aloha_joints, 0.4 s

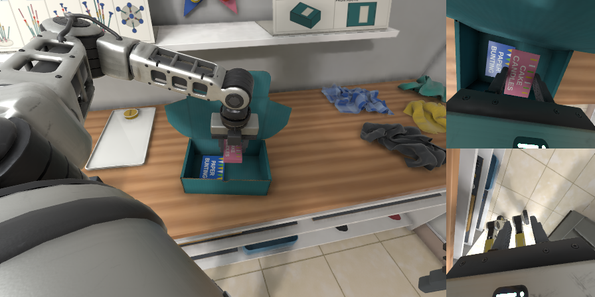R joints 108 51 -118 126 91 -73 72, 349 -190 140, 0 0 -100, -1 -100 0, 40. L joints 94 61 -107 119 74 -79 99, 407 271 116, 15 12 -98, 62 -79 0, 51. Torso joints 408. Base. Head 40 46. Camera 102 52 502, 53 45 -72, 64 -77 0
[1.643, 1.068, -1.875, 2.078, 1.286, -1.371, 1.721, 0.46, 1.881, 0.898, -2.052, 2.196, 1.593, -1.271, 1.255, 0.36, 0.408, 0.000, 0.000, 0.000, 0.698, 0.804]

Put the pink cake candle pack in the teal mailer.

[1.646, 0.964, -1.876, 2.018, 1.295, -1.362, 1.757, 0.45, 1.896, 0.895, -2.064, 2.196, 1.602, -1.264, 1.252, 0.36, 0.407, 0.000, 0.000, 0.000, 0.698, 0.804]
